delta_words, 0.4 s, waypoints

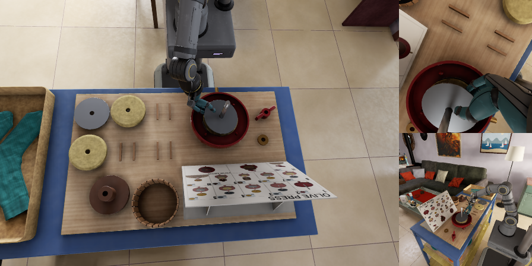R 106 756 328, 83 49 -26, -46 87 15, 19, tips 13 26 104, 18 58 105, 3 58 105. Base. Camera 1692, 8 95 31, 100 -9 0

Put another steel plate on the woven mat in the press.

R left 25 down 15 away 9 tipaway 7 tipleft 22 close 3t500500500i500496500m501494499 B500500500
